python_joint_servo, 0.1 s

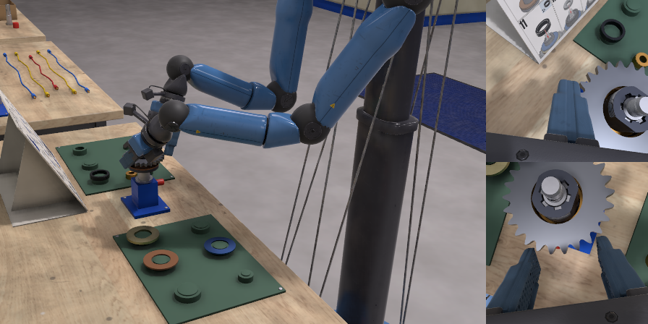R joints 9 -2 118 15 -94 148, 488 -220 146, 39 20 -90, 45 -89 -1, 61. L joints -29 25 74 26 -61 141, 599 -165 149, 33 -62 -71, -89 -46 -1, 0. Torso joints 801. Base. Camera 1062 1208 782, -46 -79 -40, -87 49 3
right.servo_j([0.153, -0.042, 2.053, 0.264, -1.634, 2.587])
right.gripper.move(0.061)
left.servo_j([-0.498, 0.435, 1.287, 0.457, -1.073, 2.462])
left.gripper.move(0.000)
torso.move(0.801)
base.move(0.000, 0.000, 0.000)

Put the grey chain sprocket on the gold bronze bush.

right.servo_j([0.151, -0.045, 2.051, 0.270, -1.612, 2.583])
right.gripper.move(0.060)
left.servo_j([-0.502, 0.432, 1.289, 0.468, -1.079, 2.460])
